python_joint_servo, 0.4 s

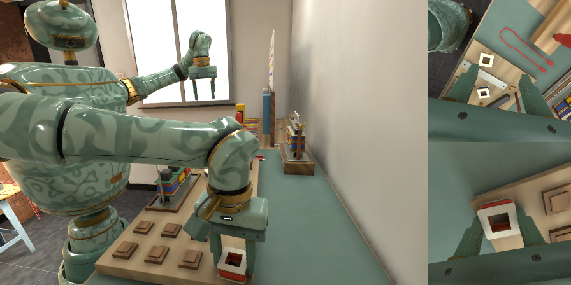R joints 100 34 -107 63 125 -90 -29, 614 -283 45, 1 1 -100, -99 12 0, 47. L joints 124 60 -88 112 162 -136 37, 420 291 286, 1 0 -100, 93 37 0, 60. Torso joints 294. Base. Camera 665 -562 348, -24 93 -29, 97 23 -7
right.servo_j([1.746, 0.588, -1.865, 1.098, 2.186, -1.567, -0.504])
right.gripper.move(0.047)
left.servo_j([2.170, 1.055, -1.541, 1.953, 2.820, -2.365, 0.647])
left.gripper.move(0.060)
torso.move(0.294)
base.move(0.000, 0.000, 0.000)

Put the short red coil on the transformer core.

right.servo_j([1.848, 0.616, -1.874, 1.295, 2.224, -1.631, -0.327])
right.gripper.move(0.042)
left.servo_j([2.170, 1.056, -1.541, 1.954, 2.819, -2.365, 0.647])
